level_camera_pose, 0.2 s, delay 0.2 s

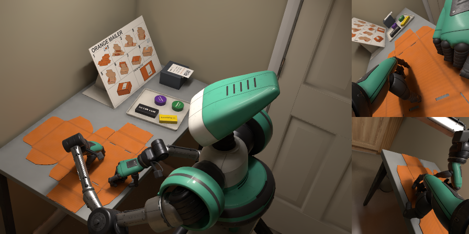R -46 1359 1187, -15 99 -3, -97 -15 -21, 26, tips 15 18 106, 16 76 108, 6 44 74, -10 40 66, -21 39 59. L -164 1343 1280, 1 100 1, -47 1 -88, 62, tips 15 6 124, 16 -98 125, 6 -44 75, -10 -40 66, -21 -39 59. Base. Camera 2158, 8 64 77, 99 -12 0
R488840547485599497403485479026t500500500i500500500m500500500r500500500l500500500 L459836570501600501453501412062t500500500i500500500m500500500r500500500l500500500 B500500500

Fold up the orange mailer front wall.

R488843547485599497403485480028t501499501l500500501 L459838570502600501453502412061t500498501i499500501
